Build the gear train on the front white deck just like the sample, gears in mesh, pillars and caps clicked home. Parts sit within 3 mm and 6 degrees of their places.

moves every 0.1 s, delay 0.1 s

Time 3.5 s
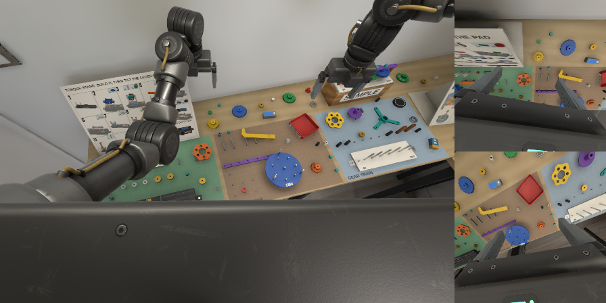C565 R583630358500600500600500502110e621537317 L474640377500600500600500502110e456610306

hold
B495500500
B483500500
B468500500
B454500499
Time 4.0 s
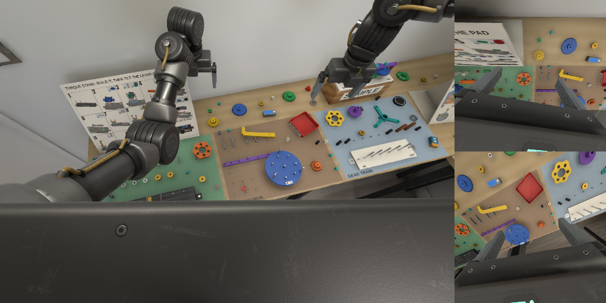C565 R583630357500600499600500502110e621537316 L474640376500600499600500502110e456609305

L500495492 B445500499
B442500499
B443500499
B452500499
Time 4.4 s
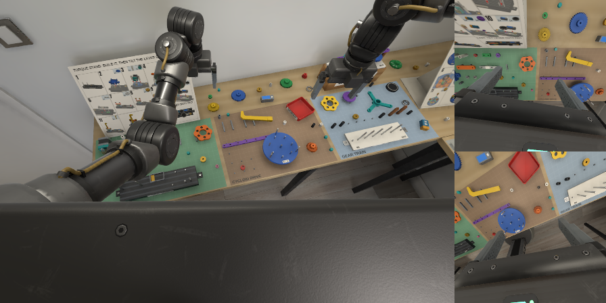C565 R583629358500600500600500502110e621537321 L474639377500600500600500502110e456610310

B465500499
B482500500
hold
hold
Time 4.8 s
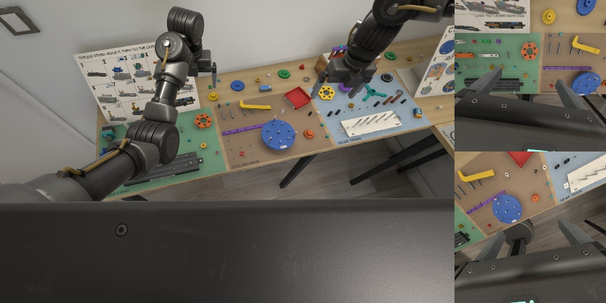C565 R583629359500600500600500502110e621537318 L474639377500600500600500502110e456610307

hold
hold
hold
hold
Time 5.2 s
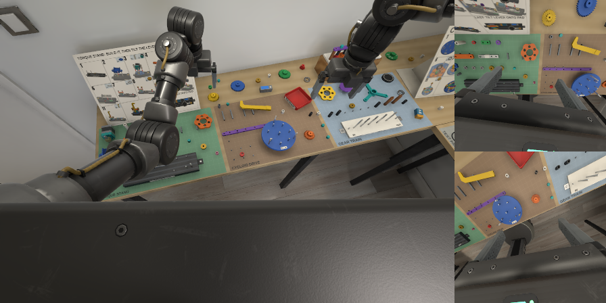C565 R583630358500600500600500502110e621537317 L474639377500600500600500502110e456610306

L497501502501501501500
L492502507504502502500
L485503512508505504500
L478503516512508507500
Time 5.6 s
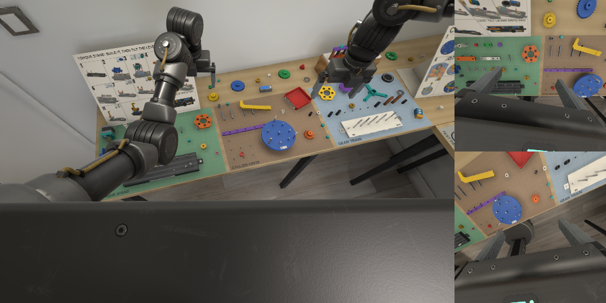C565 R583630358500600500600500502110e621537316 L471640379498600505600502499110e454610305

L472503520515511509500
L468502523518515511500
L467503524519520514500
L468504522520524516500
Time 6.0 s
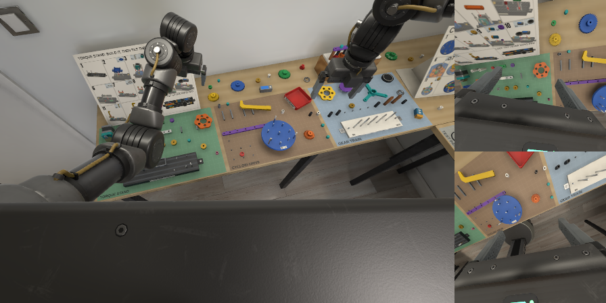C565 R583630358500600500600500502110e621537317 L462641386488596524598516486110e446613305

L472505518520530518500
L478506512519535519500
L485506506517540521500
L490504501514544523500
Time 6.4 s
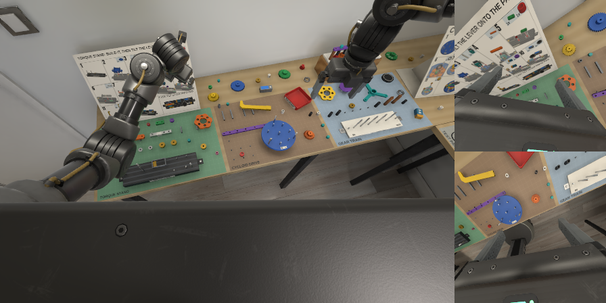C565 R583630358500600500600500502110e621537317 L452643392482583553579545458110e427617300

L492498500511548526500
L489495498508549530500e434468503
L482498492504548532500e434458505
L471508482499546532500e435452502
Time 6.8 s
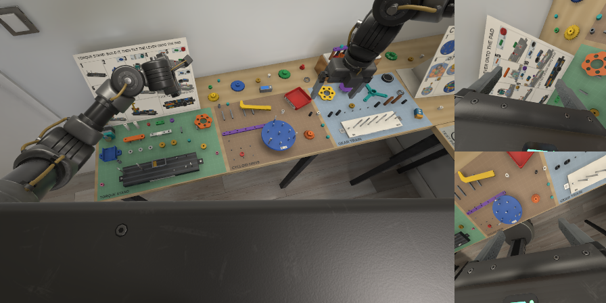C565 R583630358500600500600500502110e621537317 L447643391495569572513572432110e397607299

L458519470494544531500e436450495
L445527457489540530500e439448489
L433532445484536527500e443448483
L426533435480531524500e448450478
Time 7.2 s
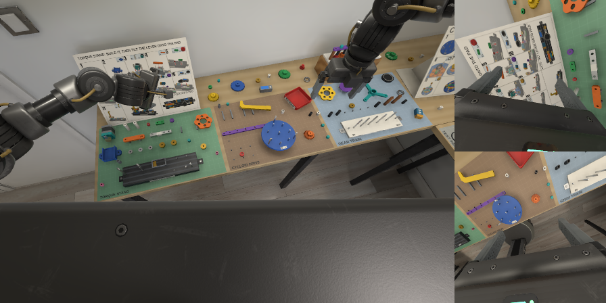C565 R584630358500600500600500502110e621537317 L429652377503577564450556434110e374589295

L421532425477527520500e453452473
L421528418475523516500e458456469
L425522414475519512500e464461466
L433517413476515509500e469466465
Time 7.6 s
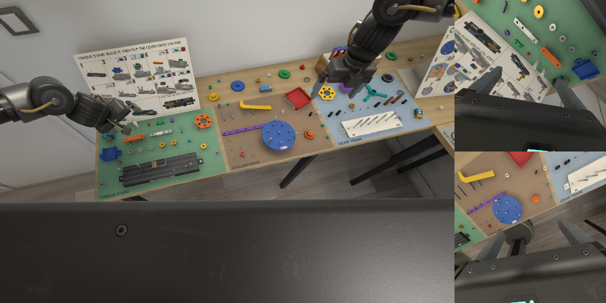C565 R584630358500600500600500502110e621537317 L400663347500593537421523443110e357572283

L443512416477511506500e475472467
L454507422479508503500e480476470
L464504431482506501500e484480473
L473501443485504500500e488485477
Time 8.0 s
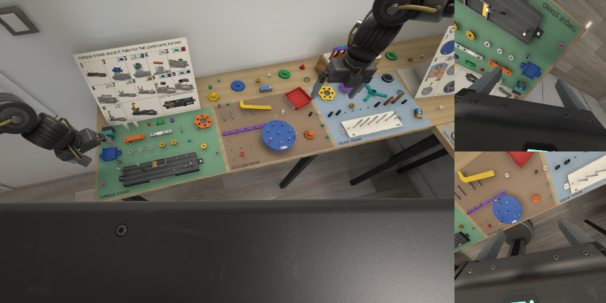C565 R584630358500600500600500502110e622537317 L384666320499599514414506449110e351564274

L482500457489502499500e492489483
L489500472493501499500
L494500485496501499500
hold
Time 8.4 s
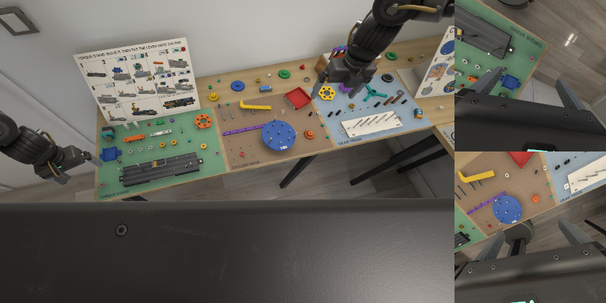C565 R584630358500600500600500502110e621537317 L377667304500600500413500452110e347560266

hold
hold
hold
L500509500500500500460
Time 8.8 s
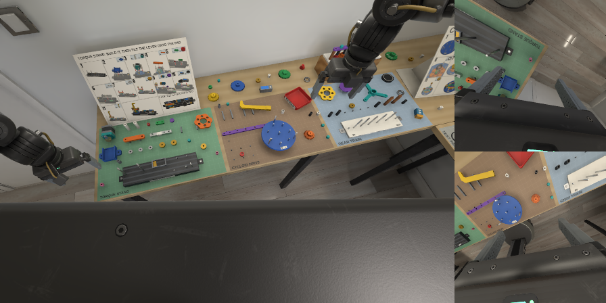C565 R584630358500600500600500502110e621537317 L377667304500600500412500452110e347560265

L500518500500500501460
L500527500500500501460
L500529501
L499531500501500500460
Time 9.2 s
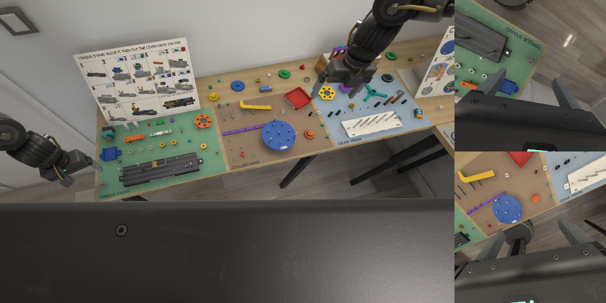C565 R583630358500600500600500502110e621537317 L377674304499600500412499452087e348562268

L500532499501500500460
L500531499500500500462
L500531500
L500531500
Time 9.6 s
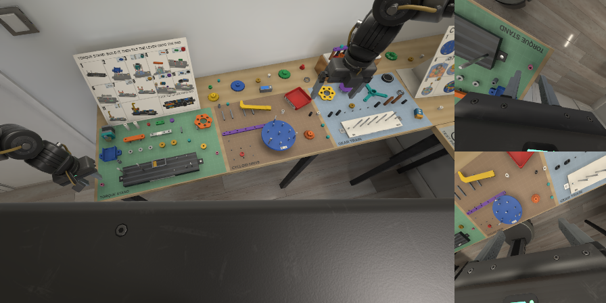C565 R584630358500600500600500502110e621537317 L377687304500600500412499452028e351571272

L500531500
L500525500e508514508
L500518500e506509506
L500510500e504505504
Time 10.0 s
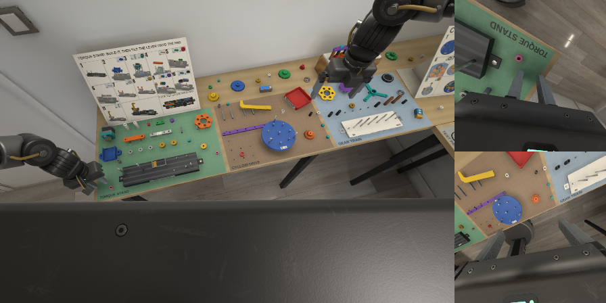C565 R584630358500600500600500502110e621537317 L377697304500600500412499452028e355576275

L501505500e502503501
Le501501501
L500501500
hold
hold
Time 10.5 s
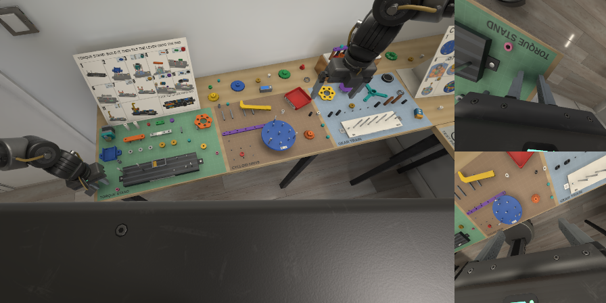C565 R584630358500600500600500502110e621537317 L377699304500600500412500452028e355578276

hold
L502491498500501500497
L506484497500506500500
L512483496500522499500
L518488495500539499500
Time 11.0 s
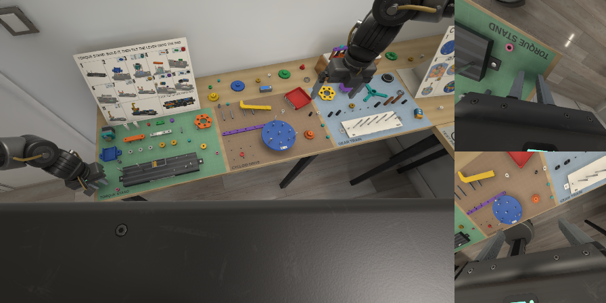C565 R584630358500600500600500502110e621537317 L378695303499600500410499456025e354575275

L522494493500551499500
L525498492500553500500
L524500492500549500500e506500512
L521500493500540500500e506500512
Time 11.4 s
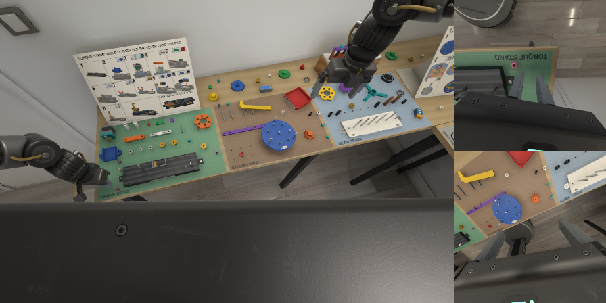C565 R583630358500600500600500502110e621537317 L386693301500600500402500518025e355574278

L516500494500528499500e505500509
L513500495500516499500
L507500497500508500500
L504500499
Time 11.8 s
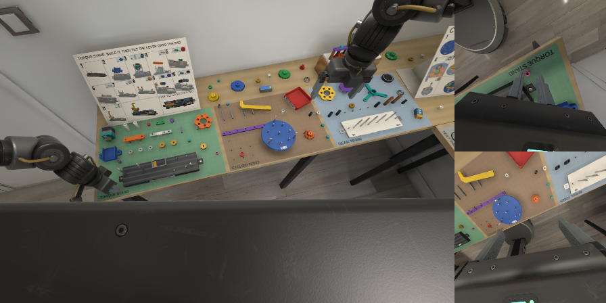C565 R583630358500600500600500502110e621537317 L392693299501600500413500549025e356575280

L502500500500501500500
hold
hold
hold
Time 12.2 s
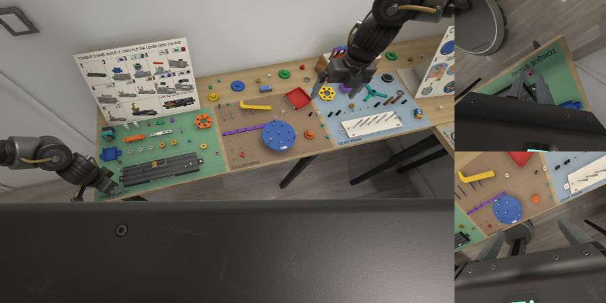C565 R583630358500600500600500502110e621537317 L393693299500600500414500551025e357575281

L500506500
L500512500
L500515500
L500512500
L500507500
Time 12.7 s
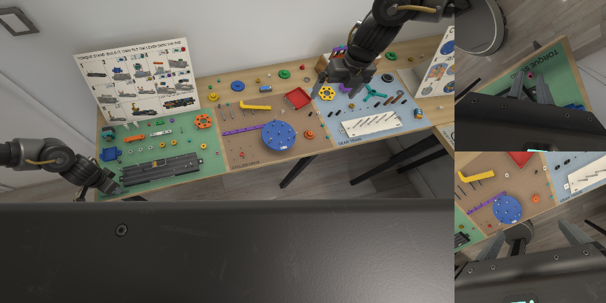C565 R584630358500600500600500502110e621537317 L393697299500600500414500551025e358578282

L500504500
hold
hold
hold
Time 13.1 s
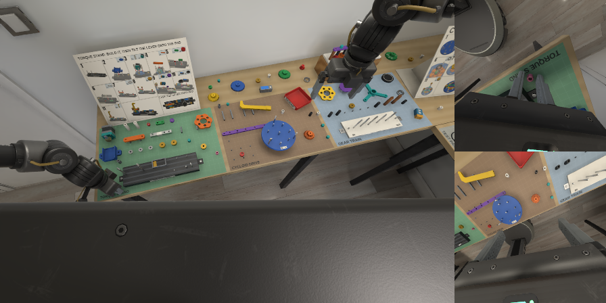C565 R584630358500600500600500502110e621537317 L393699299500600500414500551025e359579282

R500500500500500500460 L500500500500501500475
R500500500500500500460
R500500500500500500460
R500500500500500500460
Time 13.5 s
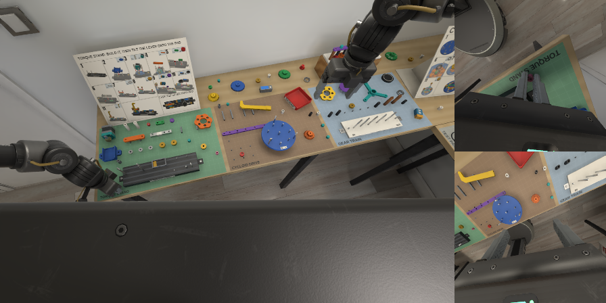C565 R584630358500600500600500502076e621537317 L393699299500600500415500552012e359579282

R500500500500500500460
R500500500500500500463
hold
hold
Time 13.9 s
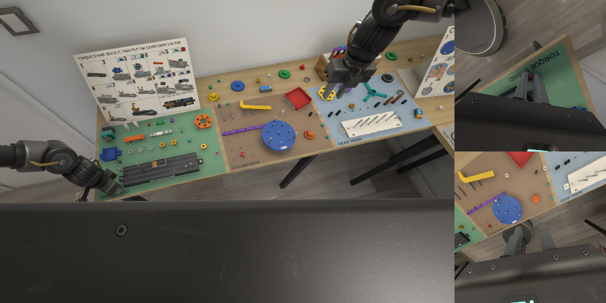C565 R583630358500600500600500502025e621537317 L393699299500600500415500552012e359579282

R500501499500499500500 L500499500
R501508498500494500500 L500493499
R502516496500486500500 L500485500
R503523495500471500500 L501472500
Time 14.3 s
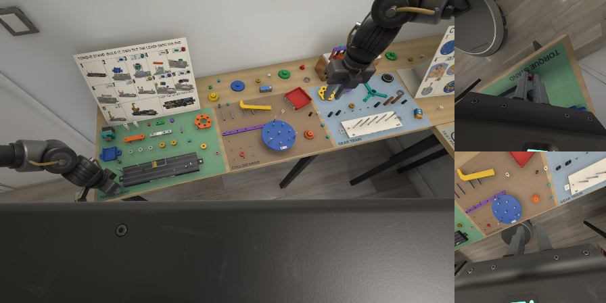C565 R584632358500600500600500507025e621538317 L393697299500600500415500552012e359578282

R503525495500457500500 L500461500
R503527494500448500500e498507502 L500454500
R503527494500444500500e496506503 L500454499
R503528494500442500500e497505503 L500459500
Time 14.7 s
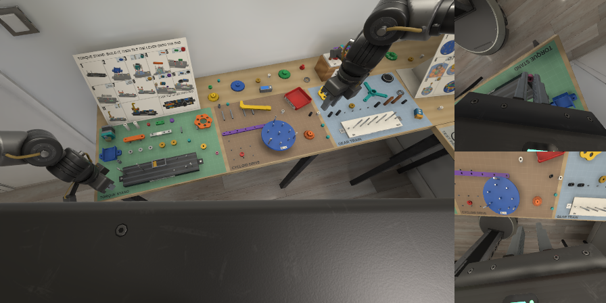C565 R585641356500600500582500557025e621542317 L393683299500600501415500552012e354570278

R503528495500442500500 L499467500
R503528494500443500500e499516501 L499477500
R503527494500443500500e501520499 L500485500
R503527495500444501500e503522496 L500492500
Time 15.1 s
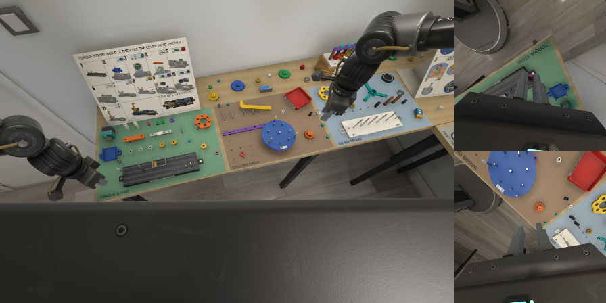C565 R586651354501600499520501598025e620545319 L393671299501600500415500552012e351563275

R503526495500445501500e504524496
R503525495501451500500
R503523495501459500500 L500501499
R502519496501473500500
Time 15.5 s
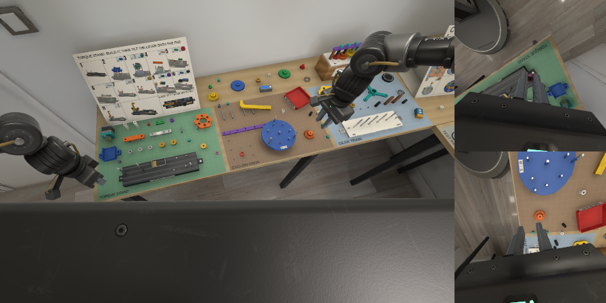C565 R587662352500600500449500586025e620554318 L393669299500600500415500552012e350561275

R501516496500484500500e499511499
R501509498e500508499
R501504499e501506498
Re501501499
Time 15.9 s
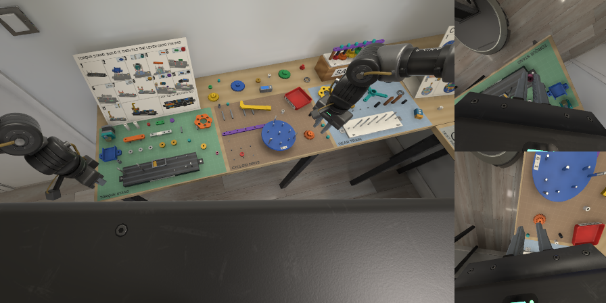C565 R588667351500600500438500578025e620558317 L393670299500600500415500552012e350562275

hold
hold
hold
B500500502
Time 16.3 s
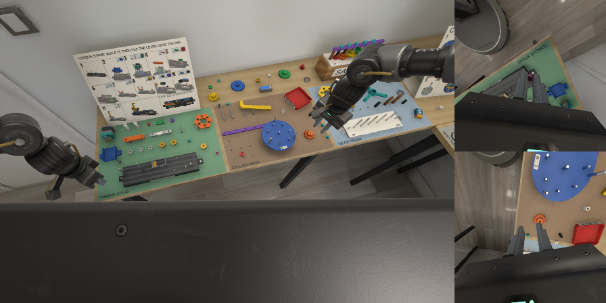C565 R588667351500600500438500578025e620558317 L393670299500600500415500552012e350562275

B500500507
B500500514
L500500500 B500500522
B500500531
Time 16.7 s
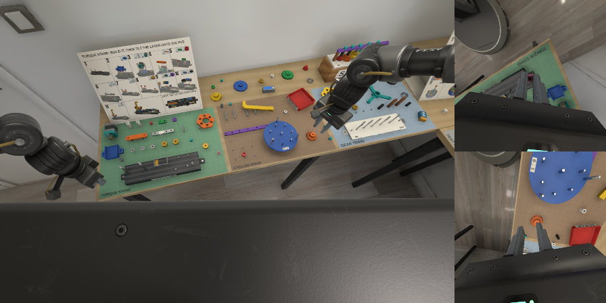C565 R587667351500600500438500578025e621558316 L393670299500600500415500552012e350562276

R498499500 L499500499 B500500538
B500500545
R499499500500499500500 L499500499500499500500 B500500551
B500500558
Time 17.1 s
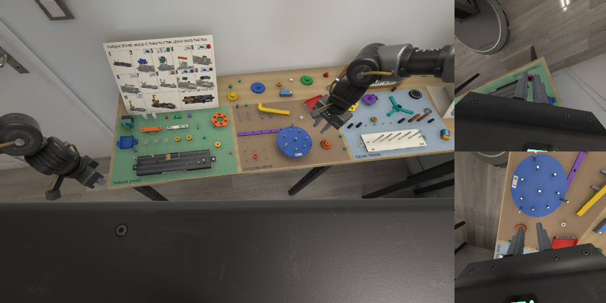C565 R587667351500600500438500578025e622558315 L393670298500600500415500552012e351562277

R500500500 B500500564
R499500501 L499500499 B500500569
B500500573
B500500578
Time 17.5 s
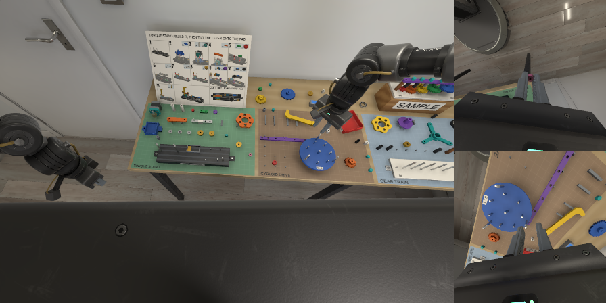C565 R587667351500600500437500578025e620558317 L393670298500600500414500551012e350562274

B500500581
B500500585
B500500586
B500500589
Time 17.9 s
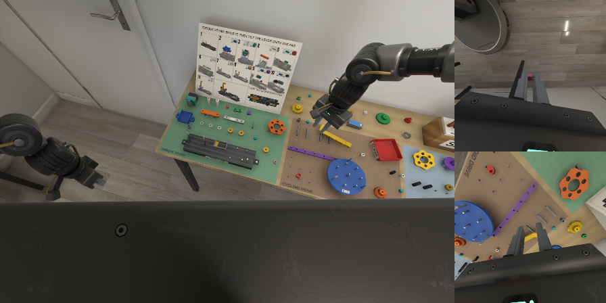C565 R587667351500600500437500578025e620558318 L393670298500600500414500551012e350562274

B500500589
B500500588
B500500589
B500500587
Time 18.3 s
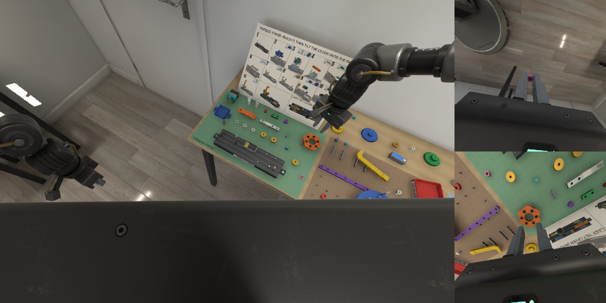C565 R587667351500600500437500578025e620558318 L393670298500600500414500551012e350562274

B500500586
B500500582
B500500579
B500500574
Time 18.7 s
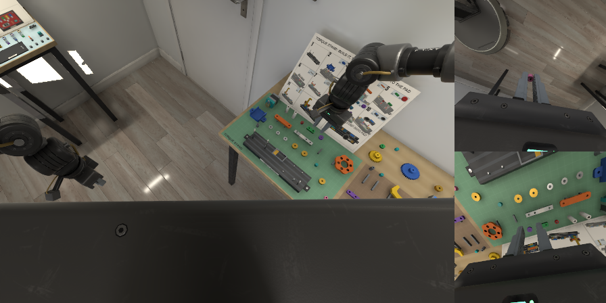C565 R587667351500600500437500578025e623558314 L393670298500600500414500551012e352562278

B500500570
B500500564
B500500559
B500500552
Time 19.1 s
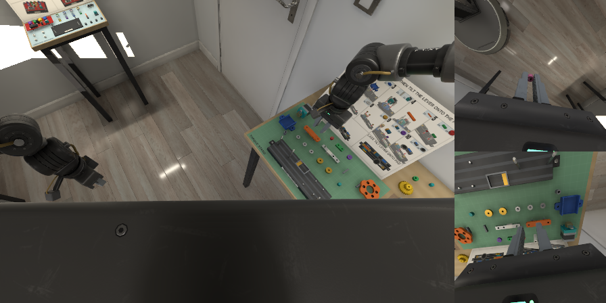C565 R587667351500600500437500578025e622558315 L393670298500600500414500551012e351562278

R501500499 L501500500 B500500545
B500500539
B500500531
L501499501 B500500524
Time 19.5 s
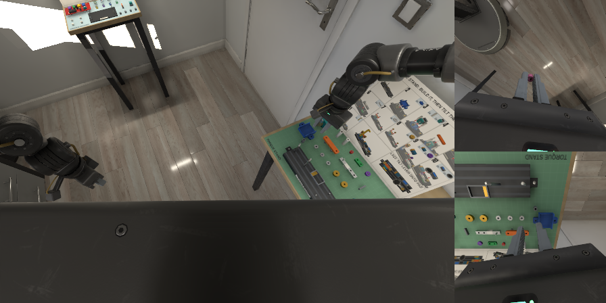C565 R587667351500600500437500578025e621558316 L393670298500600500414500551012e351562276

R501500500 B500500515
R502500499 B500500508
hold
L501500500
